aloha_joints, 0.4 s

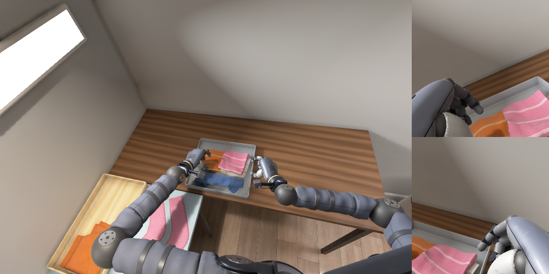R joints 61 2 -85 98 1 -71 107, 514 212 155, 30 55 -78, 94 -2 35, 25, tips 15 19 124, 15 75 125, 6 43 74, -10 40 66, -22 39 59. L joints 20 95 -43 108 99 -8 7, 518 420 155, 32 -31 -90, -94 2 -34, 25, tips 15 -19 124, 15 -75 126, 7 -43 74, -10 -40 66, -21 -39 60. Torso joints 671. Base. Camera 54 213 972, 58 24 -78, 21 -97 -14
[0.355, 1.655, -0.743, 1.882, 1.730, -0.147, 0.124, 0.26, 0.015, -0.019, 0.124, 0.015, -0.075, 0.126, 0.007, -0.043, 0.074, -0.010, -0.040, 0.066, -0.021, -0.039, 0.060, 1.069, 0.030, -1.487, 1.711, 0.015, -1.240, 1.875, 0.26, 0.015, 0.019, 0.124, 0.015, 0.075, 0.125, 0.006, 0.043, 0.074, -0.010, 0.040, 0.066, -0.022, 0.039, 0.059, 0.671, 0.000, 0.000, 0.000]

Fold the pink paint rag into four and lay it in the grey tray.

[0.416, 1.707, -0.788, 1.913, 1.880, -0.153, -0.012, 0.32, 0.015, -0.014, 0.124, 0.015, -0.079, 0.126, 0.007, -0.044, 0.074, -0.010, -0.040, 0.066, -0.021, -0.039, 0.059, 1.097, 0.094, -1.467, 1.828, 0.072, -1.313, 1.815, 0.32, 0.015, 0.014, 0.124, 0.015, 0.079, 0.125, 0.006, 0.043, 0.074, -0.010, 0.040, 0.066, -0.021, 0.039, 0.059, 0.671, 0.000, 0.000, 0.000]
